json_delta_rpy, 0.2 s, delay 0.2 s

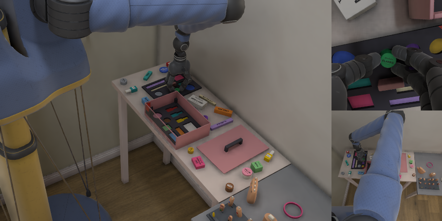R 716 -55 34, 0 -1 -100, -94 34 0, 16, tips 0 -20 176, 15 17 178, -15 18 178. Camera -453 -1245 1325, 51 56 -65, 76 -65 4

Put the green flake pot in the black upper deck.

{"arm": {"grip": 0.00, "thumb": {"thumb_x": 0.0, "thumb_y": -2.0, "thumb_z": 1.1}, "middle": {"middle_x": 0.0, "middle_y": 1.9, "middle_z": 0.9}}}
